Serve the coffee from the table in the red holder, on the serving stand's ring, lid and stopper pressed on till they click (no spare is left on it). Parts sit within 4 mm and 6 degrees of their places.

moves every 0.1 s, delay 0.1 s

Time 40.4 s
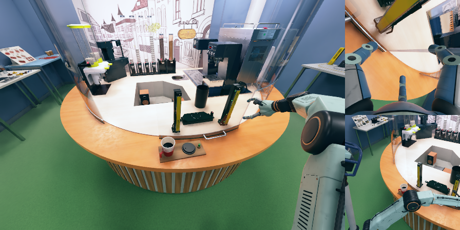C538 R620611400479570568573466559118t500434647i551545645m443534647e585543289

R448499478500501498500i505489501
R446499479501500497500i506486502
R448499481501500497500i507484502
R449499482500501498500i507487501
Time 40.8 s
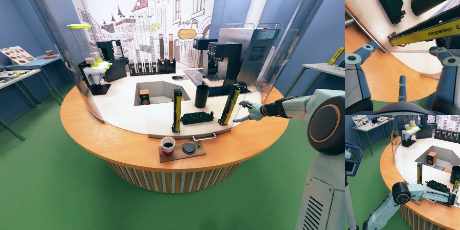C537 R600611391481570569576466555116t500434647i554539647m443534647e572530280

R450500484500502498500i506490500
R450500485500502498500i506490500
R450500486499501499500i506490499
R448500486499501499500i506490499
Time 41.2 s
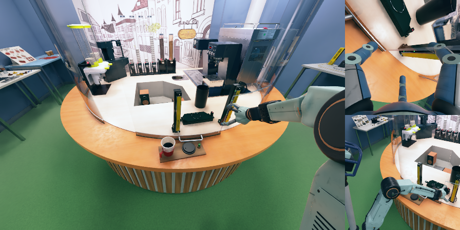C537 R580611384485570569578466552116t500434647i557533647m443534647e561522271

R447500487500502499500
R447499488500502499500
R447499489500501498500
R449499491500501498500i503493500
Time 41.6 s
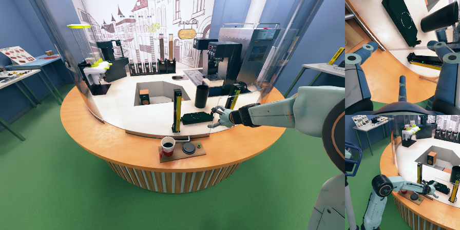C537 R559611378489571570581466548117t500434647i559531646m443534647e554518263

R454499492500501499500i502494500
R461499494500501499500i502495500
R470499496
R478499498501500500500i501496500
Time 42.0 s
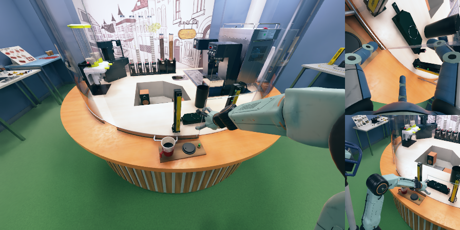C537 R543611375491571570582465546117t500434647i561527646m443534647e551517260

R484499498i500497500
R487499499500500500500i499499500
R489499499i499499500
R490499499i499500500
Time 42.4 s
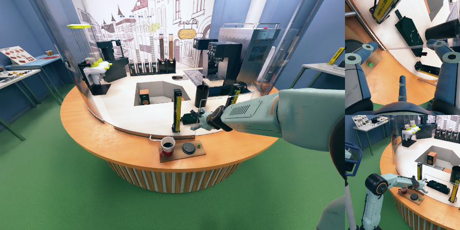C537 R538611374491570570582466545116t500434647i558530647m443534647e550516259

R490499499499501498500i499500500
R489500499i501498500e498499500
R488501500e498504498
R488499498501501497500i504495500
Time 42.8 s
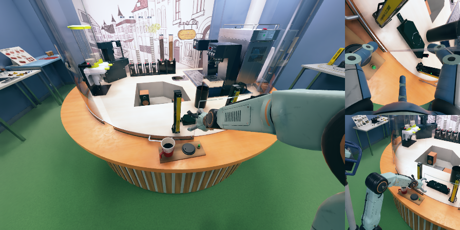C537 R534612373491571570583467545118t500434647i557538646m443534647e549517259

R485496500
R481498499501500498500i502493501
R476498498501501498500i503492501
R471498499501501498500
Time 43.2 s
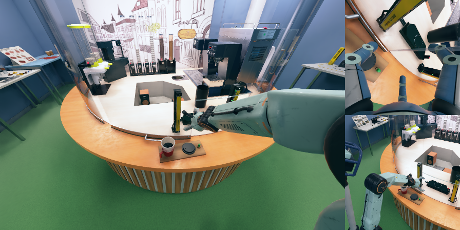C537 R527612372493571570584467543117t500434647i556538646m443534647e548517259

R468498499501501498500
R469498498i503490500
R474499499501500498500i504490500
R480499500i504489500
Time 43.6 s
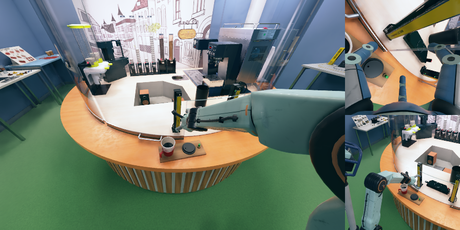C537 R515612371495571570585466540116t500434647i557533647m443534647e545517261

R487498500i504492499
R493499500
R497499500500500499500i502496499
R499499500
